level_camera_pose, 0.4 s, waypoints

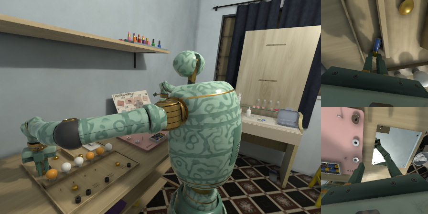R 40 355 1189, 0 100 1, 24 -1 97, 61. L -496 472 567, 1 100 0, 86 -1 51, 12. Base. Camera 500, 1 26 97, 100 -5 0
R510589547500600501524499597061 L376618392501600500586499551012 B500500500

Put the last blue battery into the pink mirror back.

L375618391501600500586499551000
